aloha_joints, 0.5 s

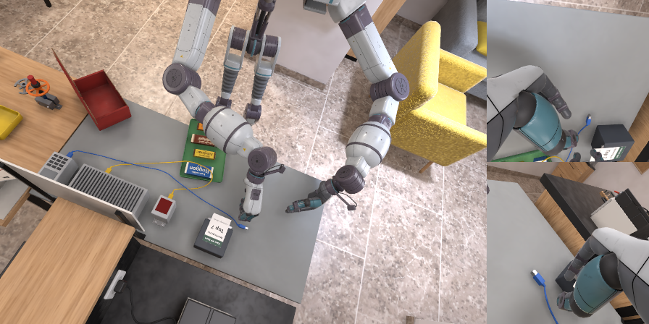R joints 64 12 -61 78 11 -78 46, 829 42 911, 9 -21 -97, 99 8 8, 13, tips 21 34 154, 23 82 155, 8 55 93. L joints 63 50 -61 80 98 -55 129, 798 229 938, 41 -89 -21, 10 -18 98, 11, tips 21 -36 153, 23 -81 155, 9 -54 93. Torso joints 547. Base. Camera 1130 -123 1992, -42 12 -90, -11 98 18
[1.091, 0.865, -1.059, 1.403, 1.707, -0.956, 2.251, 0.09, 0.021, -0.036, 0.153, 0.023, -0.081, 0.155, 0.009, -0.054, 0.093, 1.121, 0.205, -1.064, 1.354, 0.194, -1.369, 0.808, 0.11, 0.021, 0.034, 0.154, 0.023, 0.082, 0.155, 0.008, 0.055, 0.093, 0.547, 0.000, 0.000, 0.000]

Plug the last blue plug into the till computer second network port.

[1.057, 0.883, -0.993, 1.291, 1.872, -1.048, 2.183, 0.09, 0.021, -0.036, 0.153, 0.023, -0.080, 0.155, 0.008, -0.054, 0.092, 1.131, 0.064, -0.993, 1.126, 0.162, -1.404, 1.004, 0.11, 0.022, 0.034, 0.154, 0.023, 0.082, 0.154, 0.008, 0.055, 0.093, 0.547, 0.000, 0.000, 0.000]
